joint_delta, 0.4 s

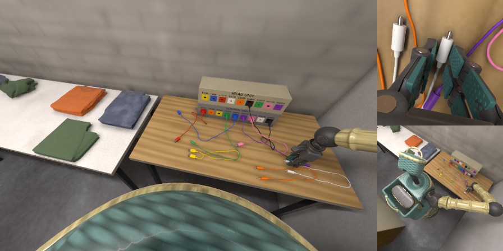R joints 131 55 16 116 -81 -45 -48, 607 -417 21, 0 4 -100, 100 0 0, 21. Torso joints 677. Base. Camera 124 23 702, 62 19 -76, 30 -96 0

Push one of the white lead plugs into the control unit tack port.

R505511492490507497478501 B500500500
